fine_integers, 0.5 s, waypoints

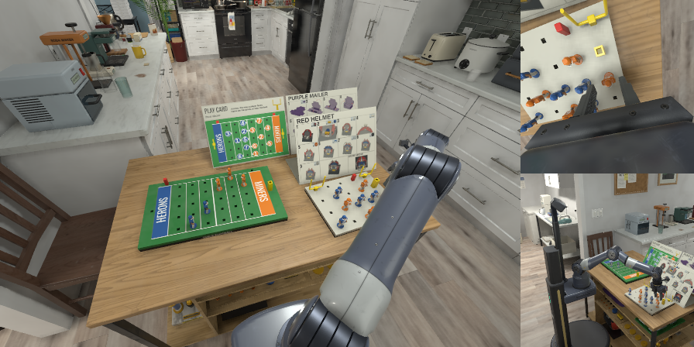R 466 -527 111, 18 1 -98, 7 -100 0, 44. Base. Head -14 44. Camera 21 131 726, 70 -18 -69, -25 -97 0
46560,-52684,11056,-31216,-1163,-2823,4368,0,0,0,-2519,7607

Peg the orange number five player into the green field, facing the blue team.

46463,-52682,6406,-31212,-1158,-2823,4368,-1,1,1,-2521,7608
